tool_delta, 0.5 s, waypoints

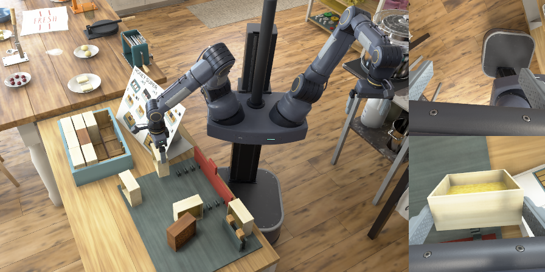R -170 1149 1093, 1 100 0, -36 0 93, 107. L 585 858 1025, 0 100 0, -100 0 4, 110. Base. Camera 1314, 1 70 72, 100 -2 0

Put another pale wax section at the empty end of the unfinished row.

R616615430500495495491 L500501500500500500500 B500500500
